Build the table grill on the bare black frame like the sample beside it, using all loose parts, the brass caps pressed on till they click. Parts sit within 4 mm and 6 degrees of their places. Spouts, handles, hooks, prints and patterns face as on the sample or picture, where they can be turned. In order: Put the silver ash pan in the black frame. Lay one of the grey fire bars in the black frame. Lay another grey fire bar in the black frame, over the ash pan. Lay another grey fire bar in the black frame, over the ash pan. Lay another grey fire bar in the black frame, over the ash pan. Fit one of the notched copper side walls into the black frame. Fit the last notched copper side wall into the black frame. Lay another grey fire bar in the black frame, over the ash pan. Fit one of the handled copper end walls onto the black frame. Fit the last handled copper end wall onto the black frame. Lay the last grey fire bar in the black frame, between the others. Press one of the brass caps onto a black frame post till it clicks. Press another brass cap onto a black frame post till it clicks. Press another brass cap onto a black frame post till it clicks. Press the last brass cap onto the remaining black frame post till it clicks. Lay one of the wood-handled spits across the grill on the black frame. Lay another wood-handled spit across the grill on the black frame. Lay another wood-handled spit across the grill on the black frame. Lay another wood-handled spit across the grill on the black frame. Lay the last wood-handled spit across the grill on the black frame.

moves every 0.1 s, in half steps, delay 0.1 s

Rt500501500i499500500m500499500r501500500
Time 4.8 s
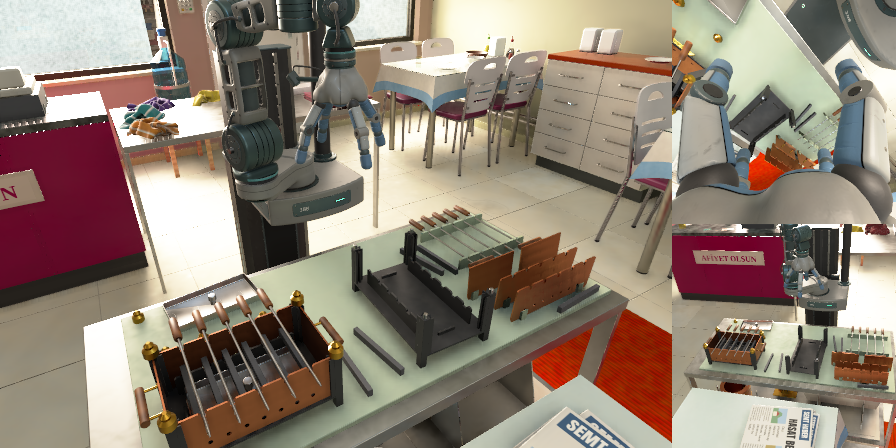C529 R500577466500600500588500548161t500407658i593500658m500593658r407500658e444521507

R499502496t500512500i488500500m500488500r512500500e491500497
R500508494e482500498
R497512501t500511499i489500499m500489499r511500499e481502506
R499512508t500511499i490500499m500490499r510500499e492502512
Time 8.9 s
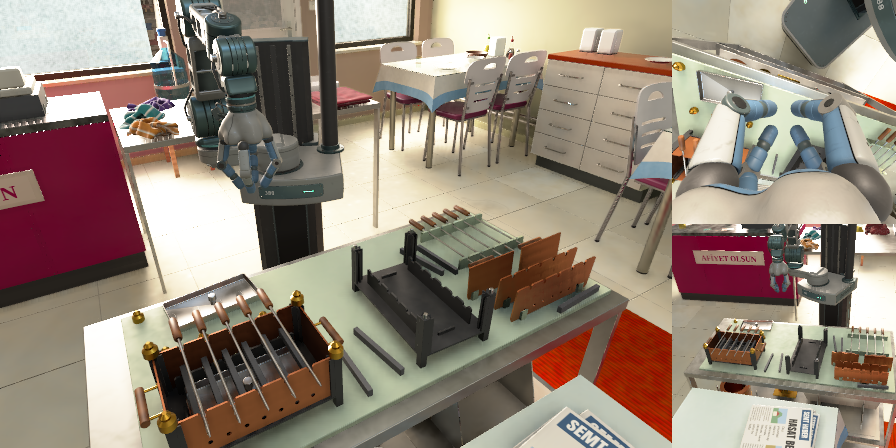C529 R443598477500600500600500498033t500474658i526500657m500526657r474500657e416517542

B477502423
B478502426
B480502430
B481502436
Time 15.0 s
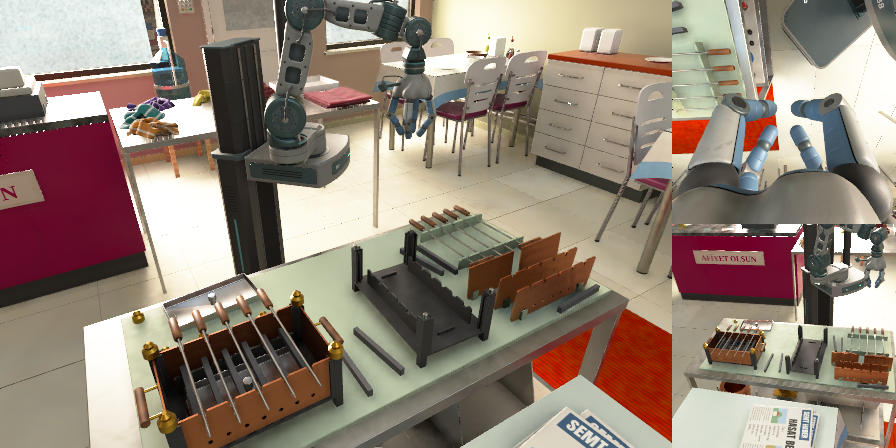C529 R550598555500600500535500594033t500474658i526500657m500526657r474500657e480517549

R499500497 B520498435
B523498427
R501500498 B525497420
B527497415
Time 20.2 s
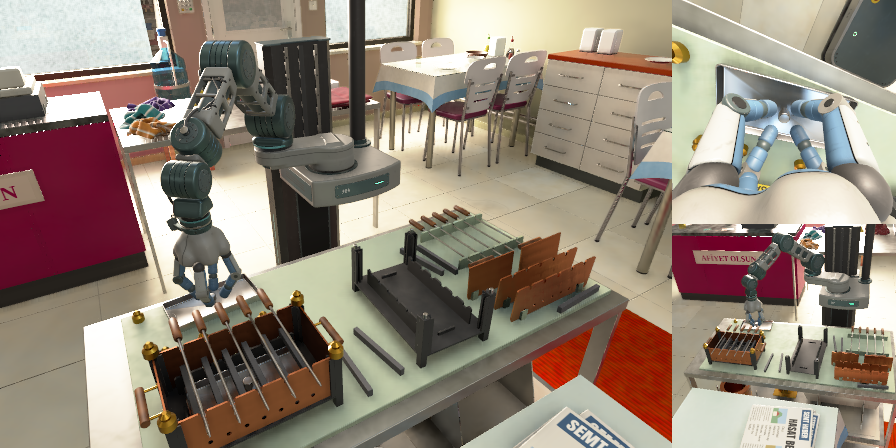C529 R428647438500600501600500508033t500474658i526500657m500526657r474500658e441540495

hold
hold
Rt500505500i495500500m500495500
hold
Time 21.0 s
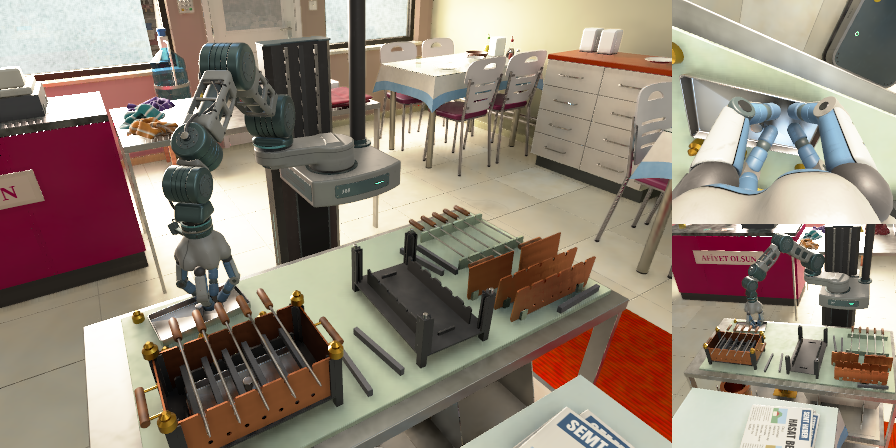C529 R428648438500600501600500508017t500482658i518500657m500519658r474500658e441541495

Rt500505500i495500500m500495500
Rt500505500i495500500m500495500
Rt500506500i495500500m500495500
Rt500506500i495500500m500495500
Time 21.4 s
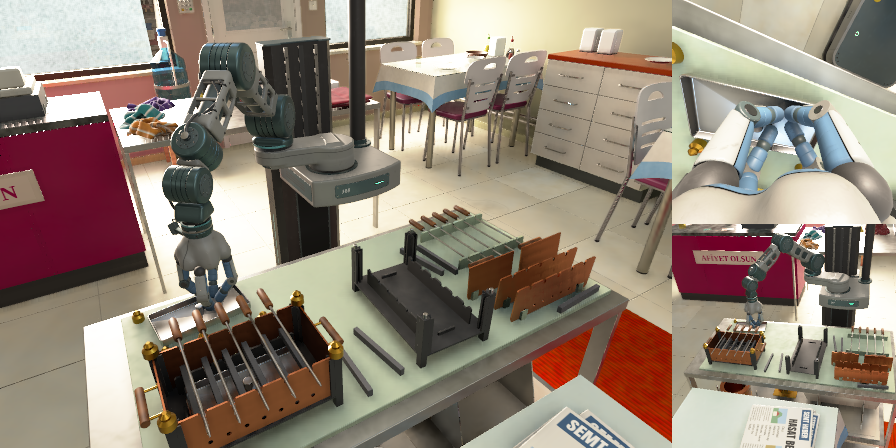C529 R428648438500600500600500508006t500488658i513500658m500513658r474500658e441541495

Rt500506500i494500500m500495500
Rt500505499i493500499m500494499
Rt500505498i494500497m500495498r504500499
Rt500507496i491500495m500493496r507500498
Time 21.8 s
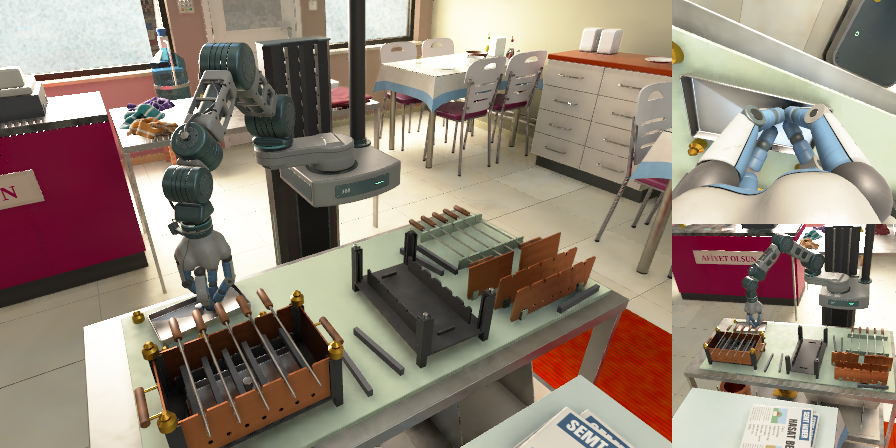C529 R428648438500600500600500508000t500491659i512500660m500510659r475500657e441541495

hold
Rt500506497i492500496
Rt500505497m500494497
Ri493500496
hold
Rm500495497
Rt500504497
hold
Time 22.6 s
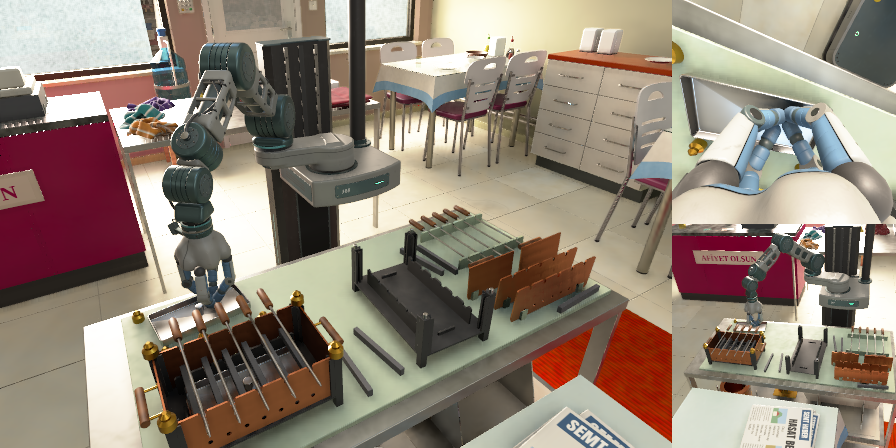C529 R428648438500600500600500508000t500491658i512500659m500509657r481500656e441541495

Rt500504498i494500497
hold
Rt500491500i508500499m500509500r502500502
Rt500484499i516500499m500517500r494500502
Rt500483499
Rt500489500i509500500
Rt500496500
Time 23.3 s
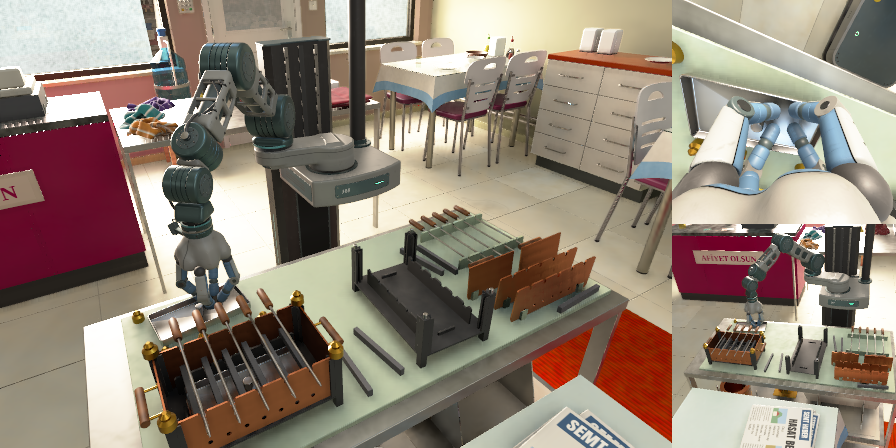C529 R428648438500600500600500508029t500475657i525500657m500524657r476500658e441541495

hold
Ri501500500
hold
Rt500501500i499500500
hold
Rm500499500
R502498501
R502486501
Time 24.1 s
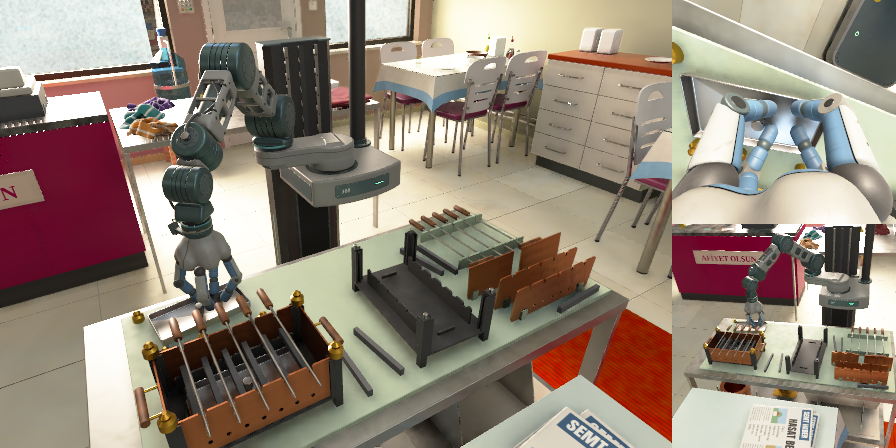C529 R428648438500600500600500508032t500474657i526500657m500526657r475500658e441540495

R499472497
R488464481500498500500
R478464465500496500500
R479486463
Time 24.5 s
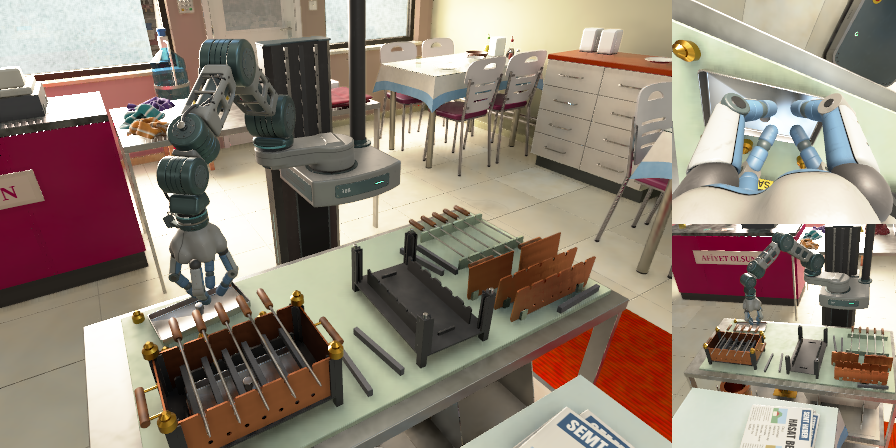C529 R425641434500600500600500509032t500474657i525500657m500525657r475500658e440539494

R482512473500498500500
R490526486
R496526494
R501524498
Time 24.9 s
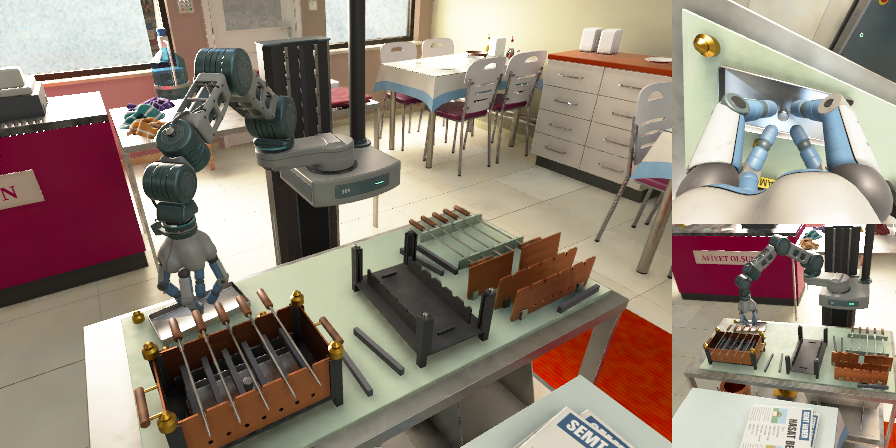C529 R423645431500600501599500510032t500474657i525500657m500525657r475500658e439543490

R500522500
R500514500
R500504500
hold
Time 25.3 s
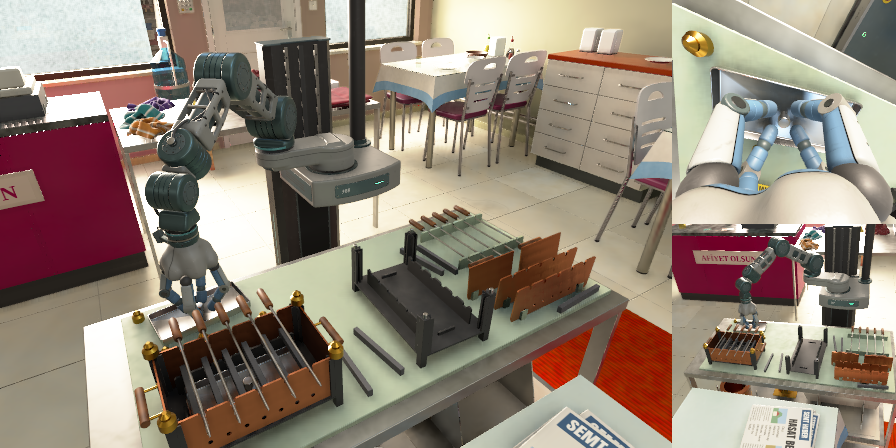C529 R423648430500600500599500510032t500474657i525500657m500525657r475500658e439545489

Rt500504500i495500500m500495500r506500499
hold
Rt500504500i495500500m500495500r505500500
Rt500504500i495500500m500495500r504500500
Rt500504500i495500500m500495500r504500500
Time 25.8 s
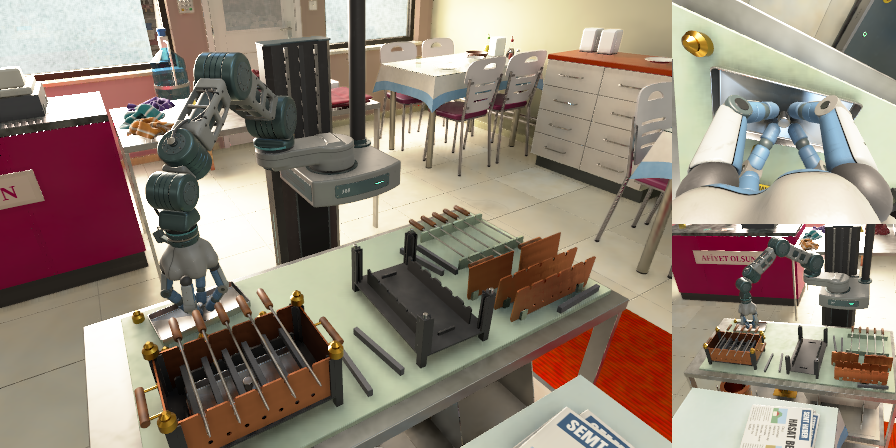C529 R423648431500600500599500510023t500479657i521500657m500520657r480500657e439545489

Rt500504500i495500500m500495500r505500500
Rt500504500i495500500m500495500r505500500
Rt500504500i499500500m500498500r500500501
Rt500503498i494500497m500495497r505500497
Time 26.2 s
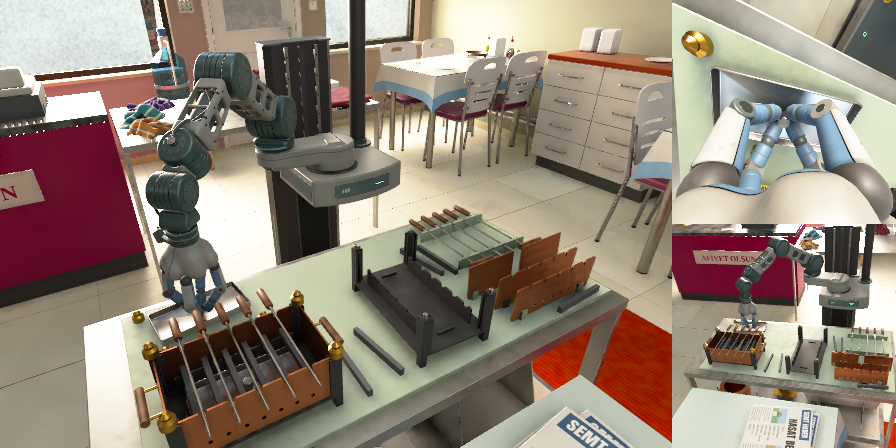C529 R423648431500600500599500510014t500483658i517500658m500516658r483500658e439544489

Rt500509495i484500491m500484491r516500491
Rt500515491i475500484m500475484r525500484
Rt500516491i473500484m500474484r526500484
Ri474500484
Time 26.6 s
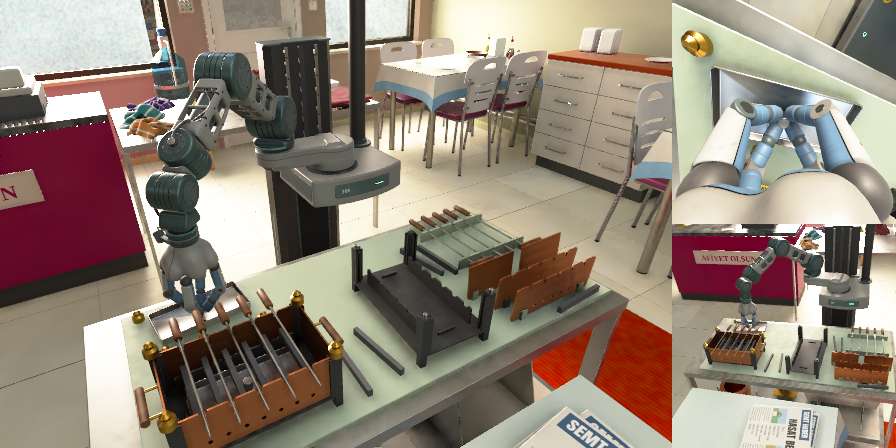C529 R423648431500600500599500510011t500485656i515500657m500514657r485500657e439545489

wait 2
R500482500
R502462501
R506428500500498500500e507472528
R513402500500494500500
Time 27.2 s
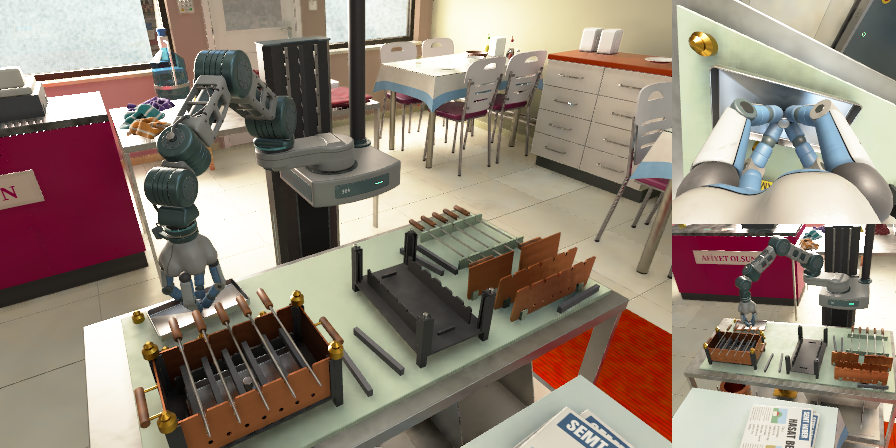C529 R423643431500600500599500510011t500485656i515500657m500514657r485500657e440541492

R530388500500488500500
R551392499501482498500
R579408498501474498500
R598428498500466500500
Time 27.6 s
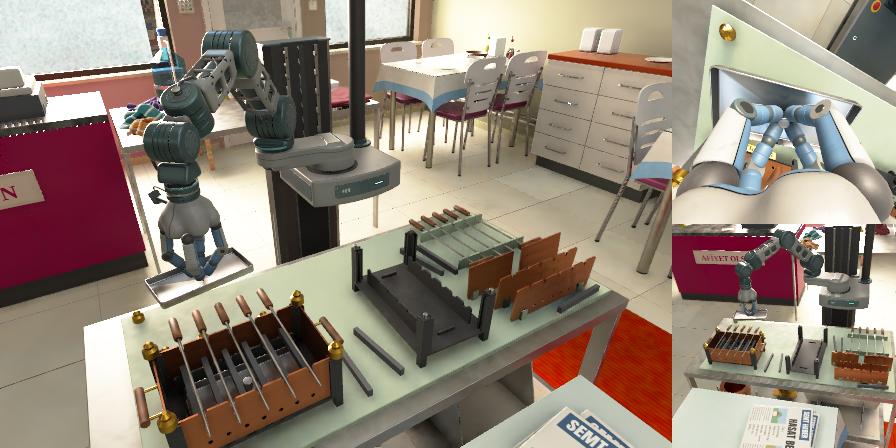C529 R431620430500600499598500521011t500485656i515500657m500514657r485500657e446532499

R613454497502460501500
R621474498502456501500
R624488497500456500500e547496498
R625496499500456500500
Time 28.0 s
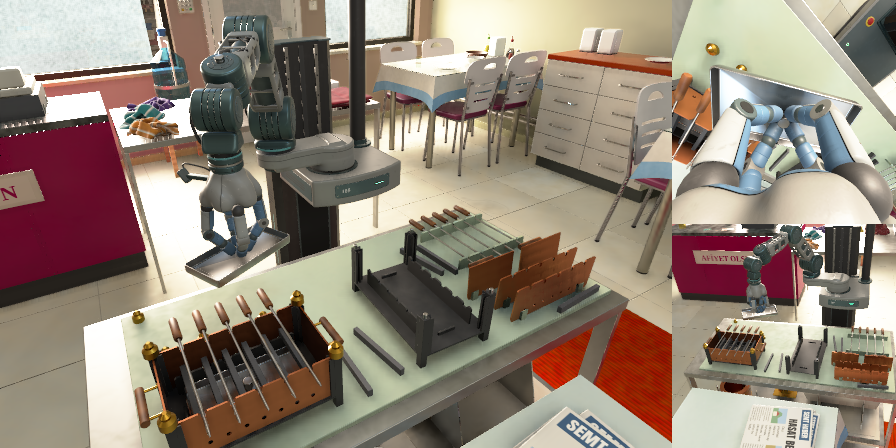C529 R456611430500600500587501549011t500485656i515500657m500514657r485500657e456528500

R625498499501456498500
R627500496501454498500
R624500497500454500500
R625498499500456500500
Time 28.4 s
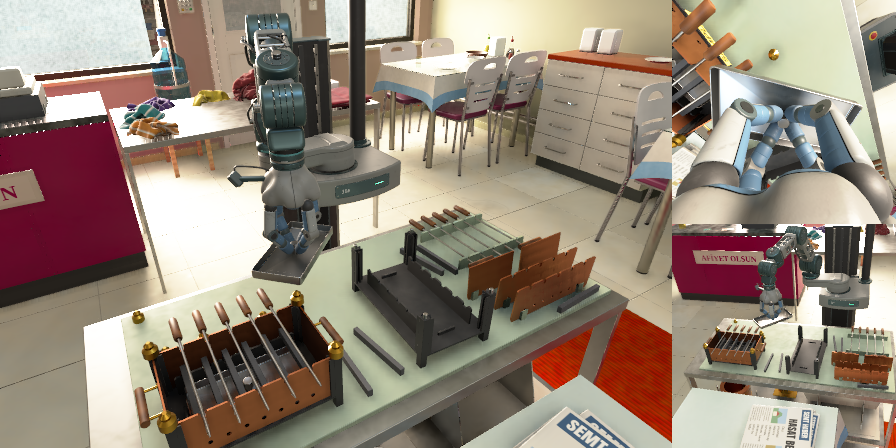C529 R483611429500600500566500575011t500485656i515500657m500514657r485500657e468528497

R626498497500456500500
R626500497500456500500
R624500497500456500500e562522475
R621498498501456498500
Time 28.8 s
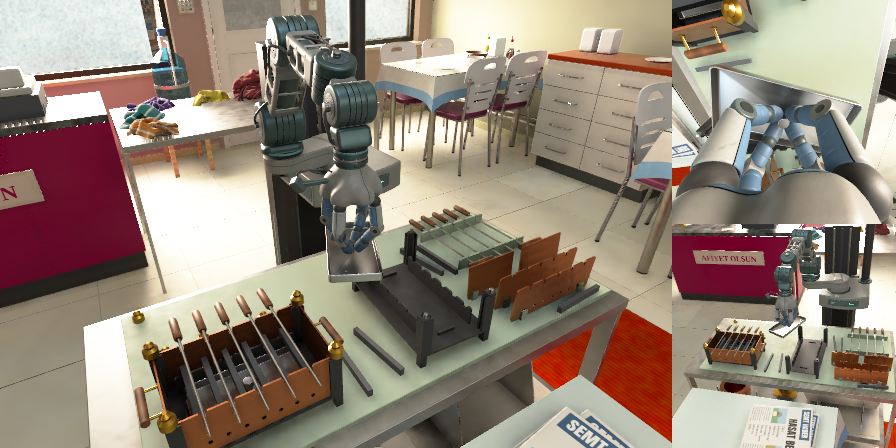C529 R510611429499600500538500593011t500485656i515500657m500514657r485500657e481531492

R614502500501460498500
R601508497498464499500
R566518498498476499500
R532526499500488500500
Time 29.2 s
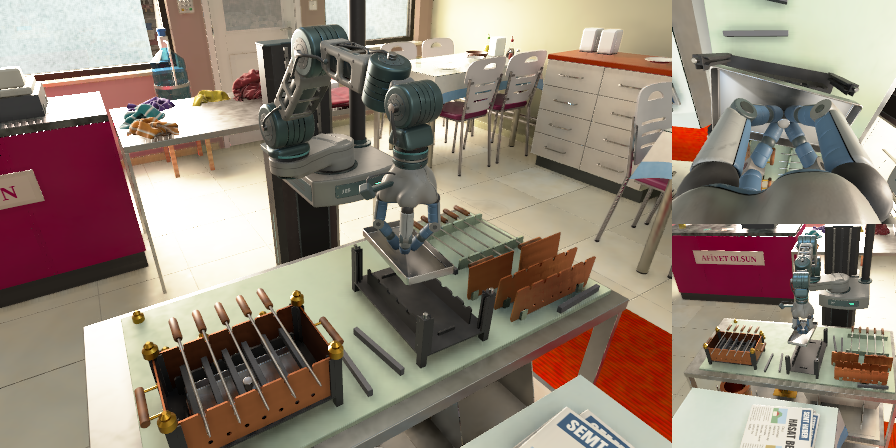C529 R533613429499600500510500600011t500485656i515500657m500514657r485500657e494535487

R509522499
hold
R499500502
hold
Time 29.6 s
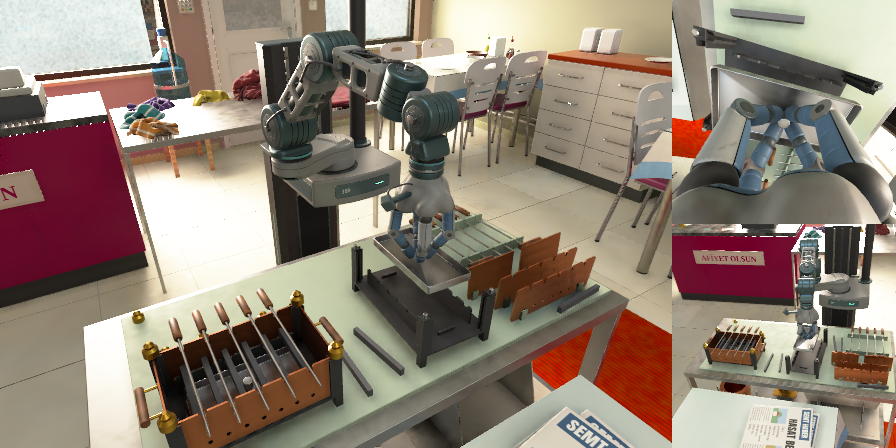C529 R536616428499600500507500600011t500485656i515500657m500514657r485500657e495536486

hold
R498514499
R498530499
R498552499
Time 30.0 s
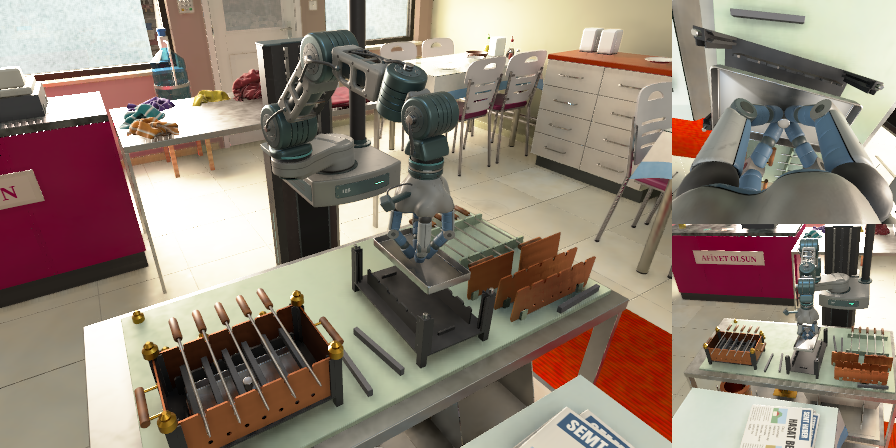C529 R535619429499600500507500600011t500485656i515500657m500514657r485500657e495537485

R500564500
R499566502
R499558502
R500548500
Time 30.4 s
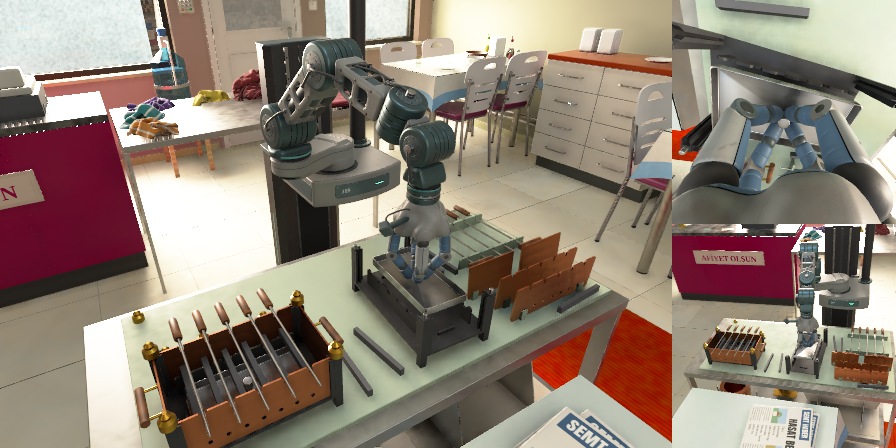C529 R535632428499600500507500600011t500485656i515500657m500514657r485500657e497541483

R502538501e505522493
R502530501
R498522499
R498512499
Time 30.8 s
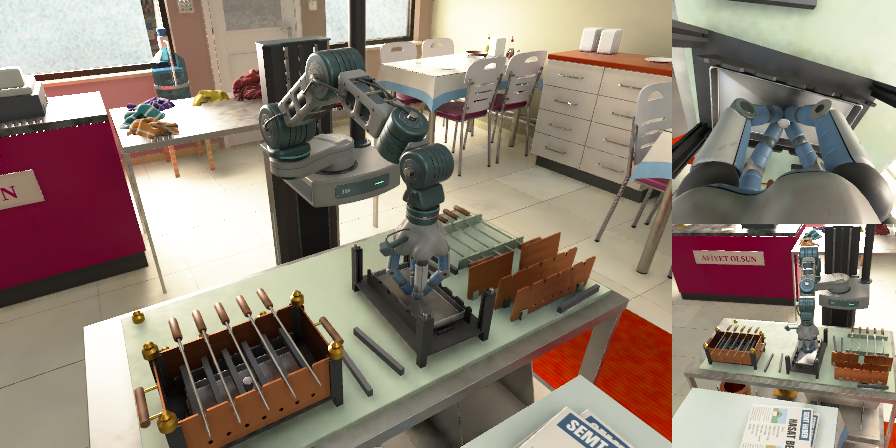C529 R535640429499600500507500600011t500485656i515500657m500514657r485500657e498545481

R500504500
hold
hold
R500500500t500511494i480500489m500481489r520500489
Rt500504498i493500497m500493497r507500497
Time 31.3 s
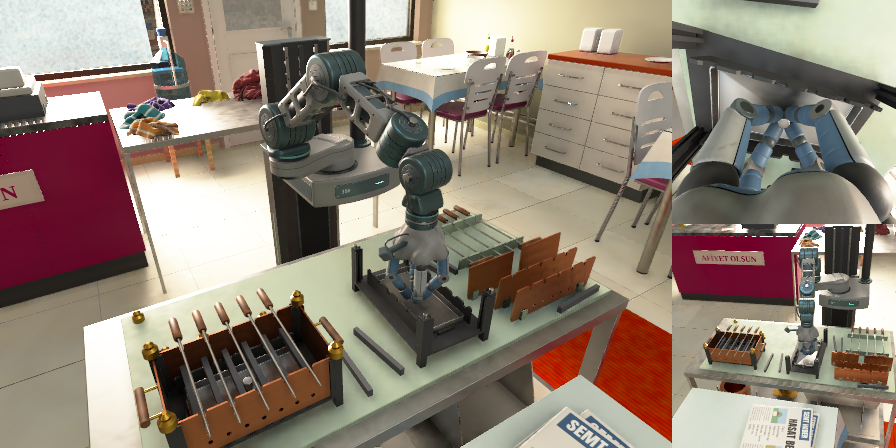C529 R535641428499600500507500600011t500484656i515500657m500514657r485500657e498545481

Rt500499500i501500500m500501500r499500500
Rt500497500i503500500m500503500r497500500
Rt500495500i505500500m500505500r495500500
Ri504500499
Rt500498500i504500500m500504500r496500500
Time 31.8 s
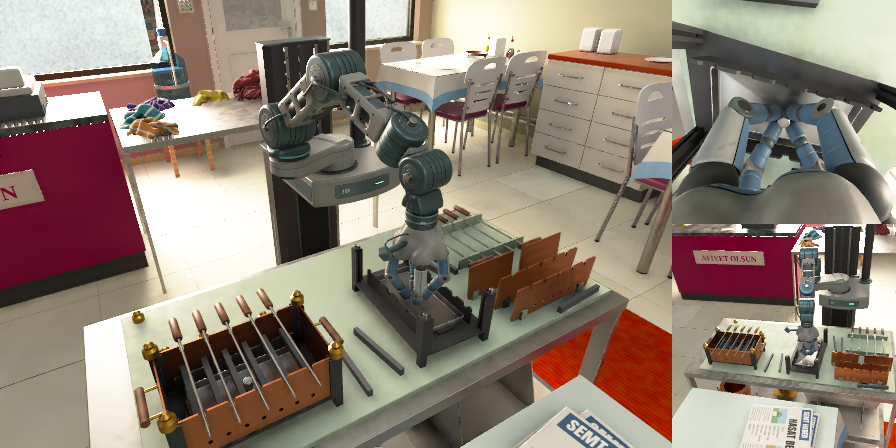C529 R535641428499600500507500600020t500480656i519500657m500518657r481500657e498545481

Rt500499501m500503500
R500496500t500499501i502500500r498500500
R498482499500504500500m500502500
R496466494500510500500t500496500i504500500m500504500r496500500
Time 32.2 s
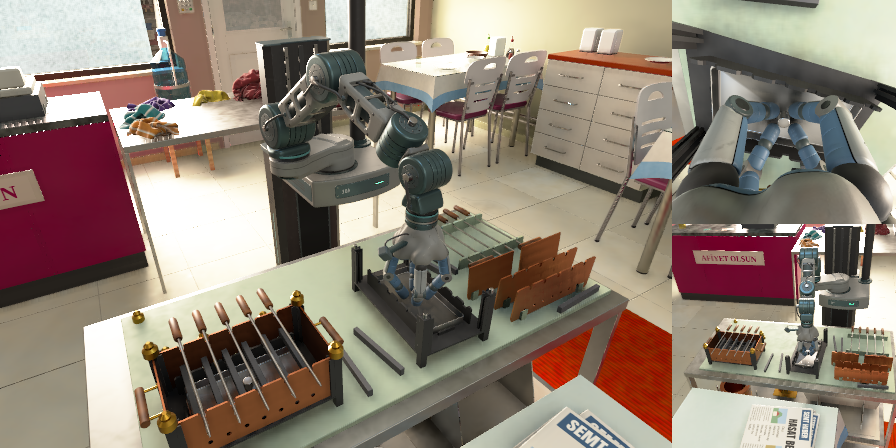C529 R535641428499600500507500600025t500478657i522500657m500522657r478500657e497544481

R485454482500530500500
R475452468500554500500
R470466460500566500500
R468484459500570500500
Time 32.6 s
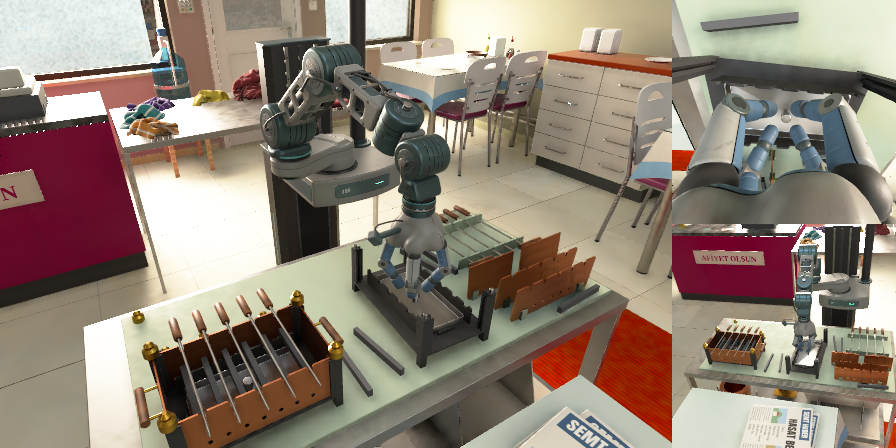C529 R531631424500600500535500594032t500474657i526500657m500525657r474500657e495541480

R468496459500572500500
R466498458500572500500e490516475
R466500458500572500500e487520476
R464500458498572499500
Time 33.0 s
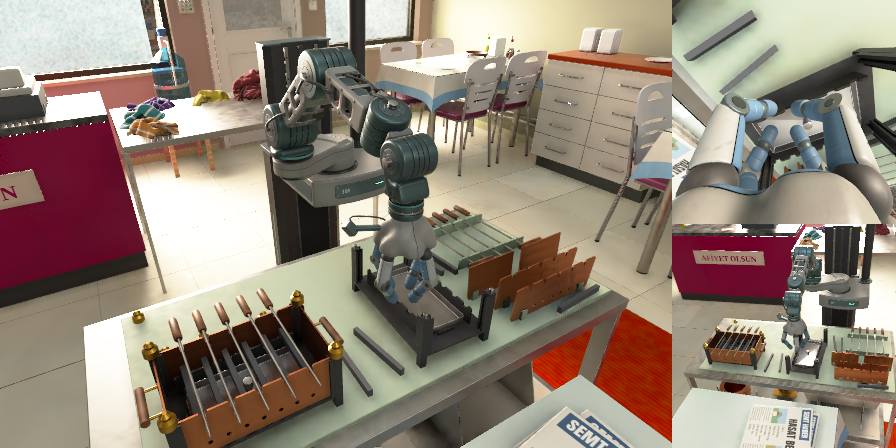C529 R524630415500600500578500563032t500474657i526500657m500526657r474500657e492544475

R466500458498572499500
R468502459500572500500
R471504462500568500500
R472508465500560500500
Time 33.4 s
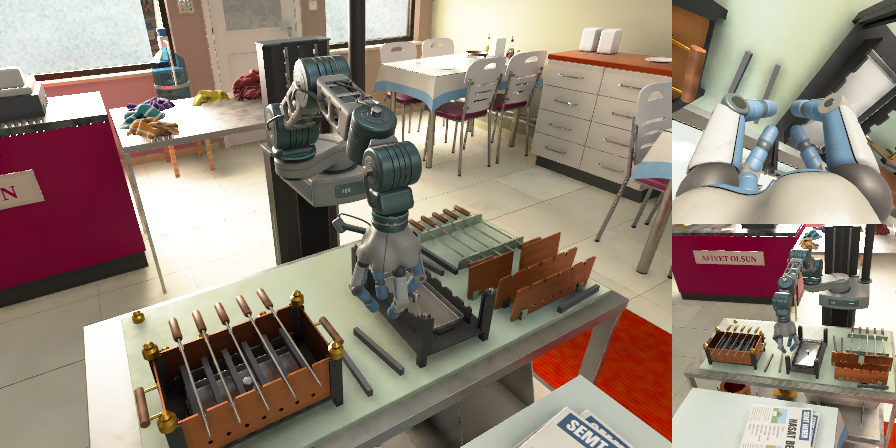C529 R517630406500600500599500514032t500474657i526500657m500526657r474500657e491547470

R479520476500544500500
R488528485500526500500
R496522494499512502500
R501510498
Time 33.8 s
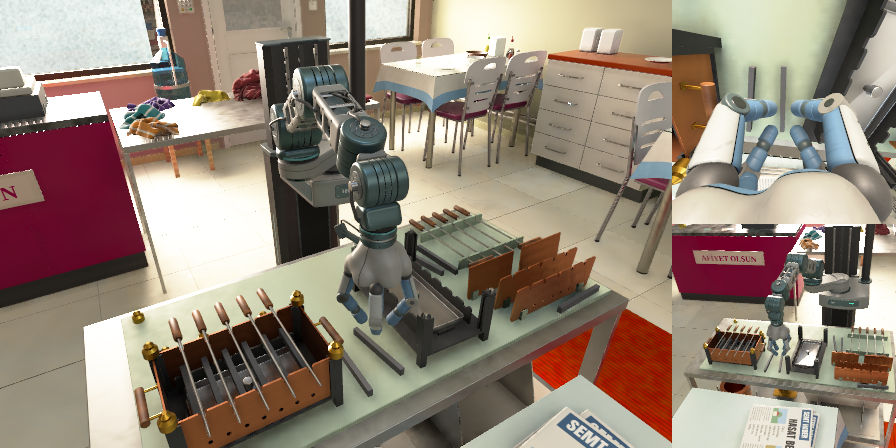C529 R513635401500600501599500485032t500474657i526500657m500526657r474500657e490550466

hold
R500500500
hold
hold
R500514500
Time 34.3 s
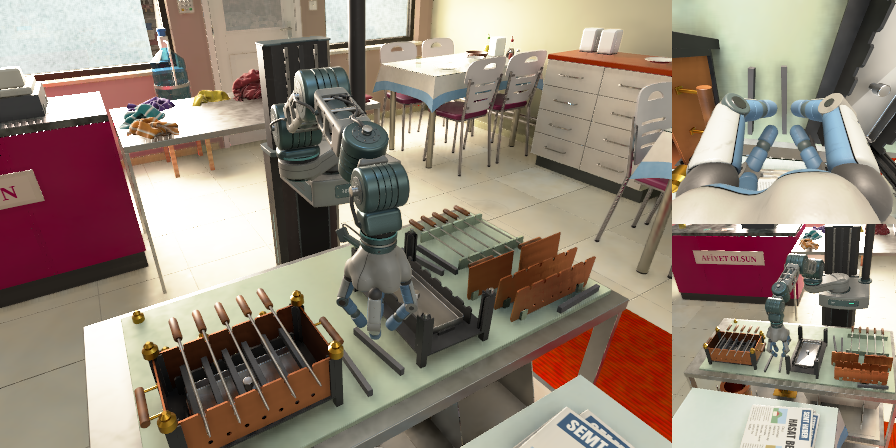C529 R513635401500600500599500484032t500474657i526500657m500526657r474500657e491550466

R499532502
R501552503e500526494
R502560501
R500552500
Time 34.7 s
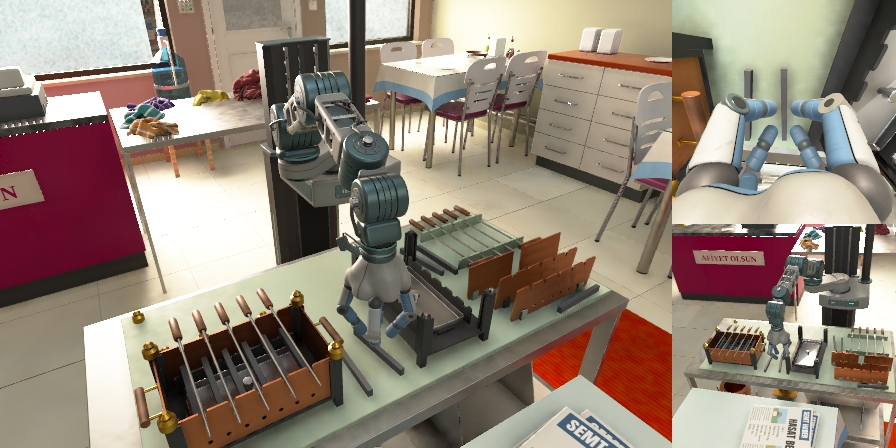C529 R513644401499600501599501485032t500474657i526500657m500526657r474500657e491555465

R500534500
R499516502
hold
hold
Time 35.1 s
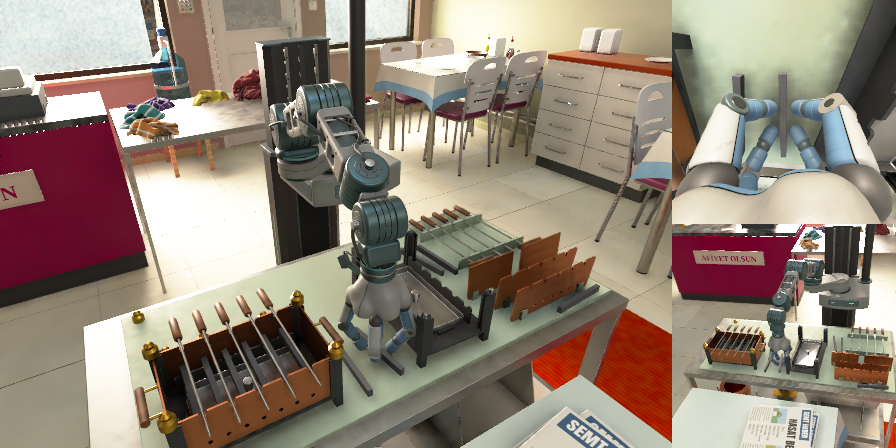C529 R513650401500600500599501485032t500474657i526500657m500526657r474500657e491557464

Rt500505500i495500500m500495500r505500500
hold
Rt500505500i495500500r505500500
Rt500505500i495500500m500495500r505500500
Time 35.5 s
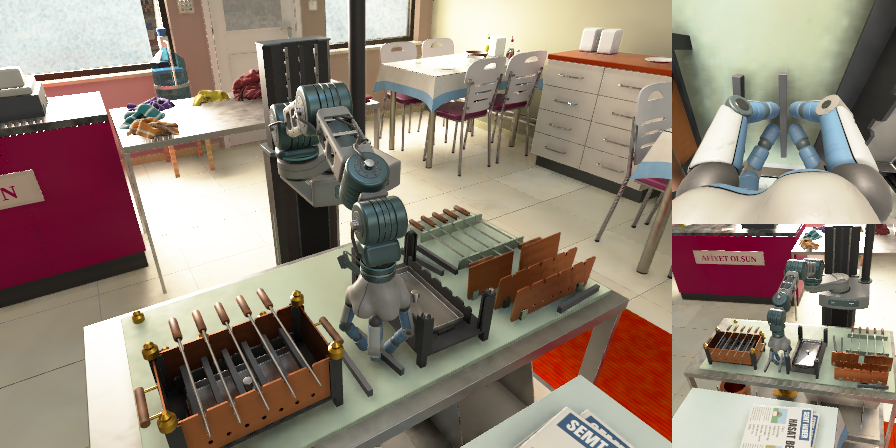C529 R513650401500600500599500485023t500479657i521500657m500521657r479500657e491557464

Rt500505500i495500500m500495500r505500500
Rt500505500i495500500m500495500r505500500
Rt500501499i498500499m500499499r501500499
Rt500506497i491500495m500491495r509500495
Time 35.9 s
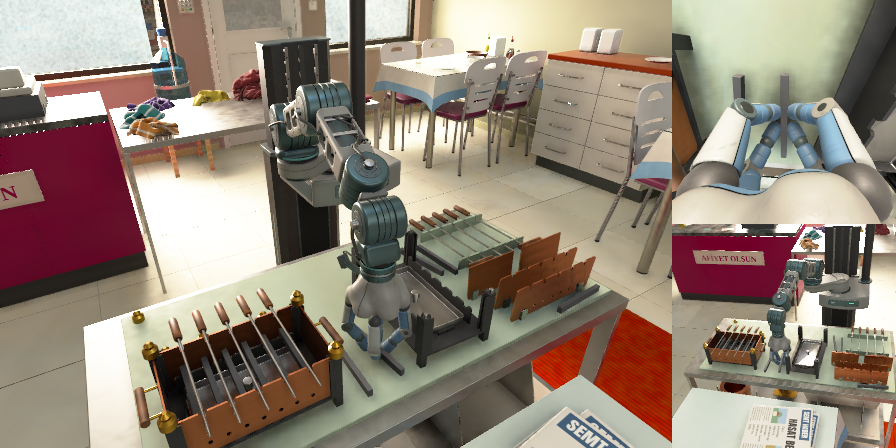C529 R513650401500600500599500485017t500482658i519500658m500518658r482500658e491557464

Rt500511493i483500490m500483490r517500490
Rt500514492i478500487m500479487r522500487
Rm500480489r520500489
Ri480500489
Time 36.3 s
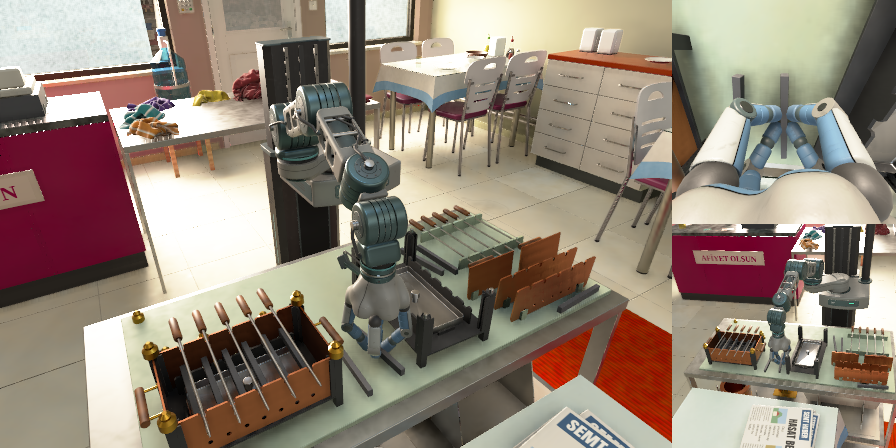C529 R513650401500600500599500485013t500484656i516500656m500516656r484500656e491557464

Rt500512494
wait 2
R500482500
R500458500
R500424500
R500396500500498500500
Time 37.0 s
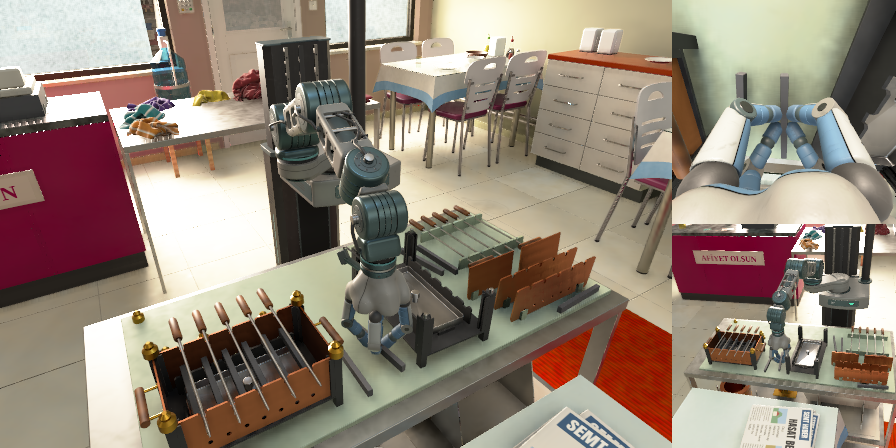C529 R513644401500600500599500485013t500484656i516500656m500516656r484500656e491552466

R504378501500492500500e495458521
R513378505500482500500
R532406507500460500500
R547440510500440500500
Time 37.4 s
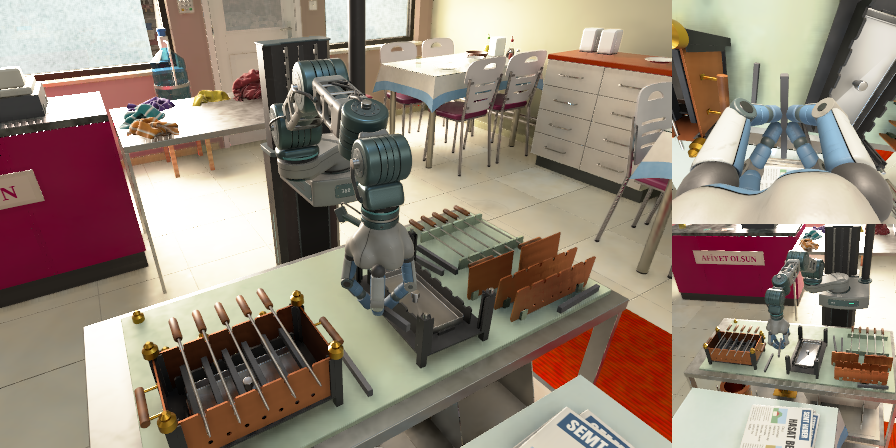C529 R515619402500600499600500494013t500484656i516500656m500516656r484500656e491544470

R555468513502430501500
R554484515502428501500
R553496512500428500500
R555500513500428500500e527512503
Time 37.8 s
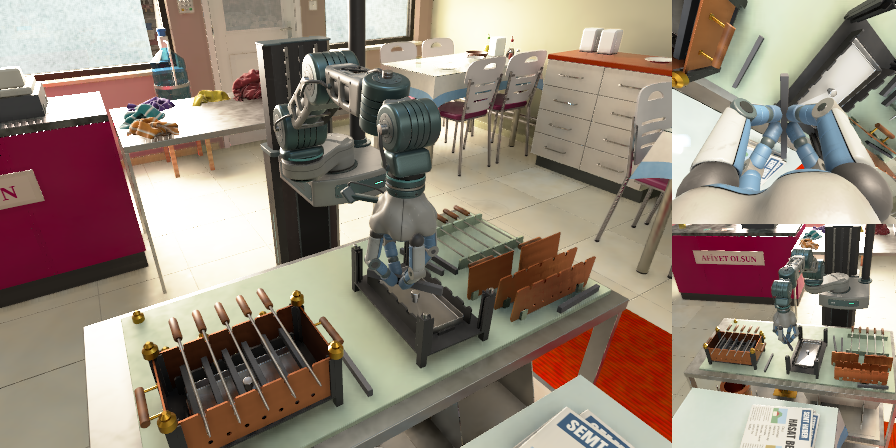C529 R526613405500600500589500545013t500484656i516500656m500516656r484500656e498543470

R555498513500430500500
R553498512500430500500
R550502513500434500500
R543506511500442500500
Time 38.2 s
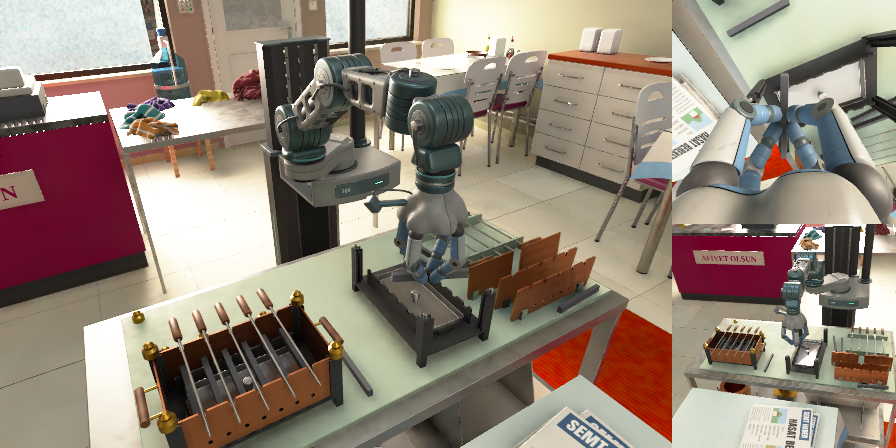C529 R539613408500600500550500587013t500484656i516500656m500516656r484500656e504546471

R529518508498460499500
R512528502498482499500
R502524501500494500500
R500510500
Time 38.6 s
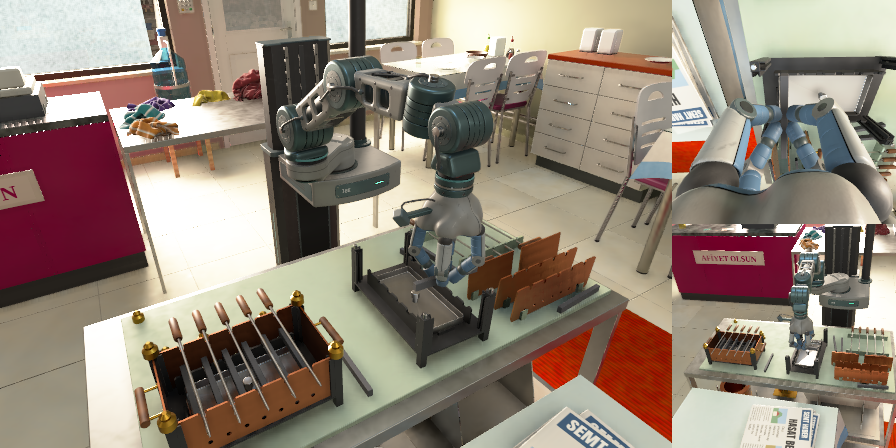C529 R543617409500600499533501594013t500484656i516500656m500516656r484500656e506547471

hold
hold
hold
R500500500
R500502500
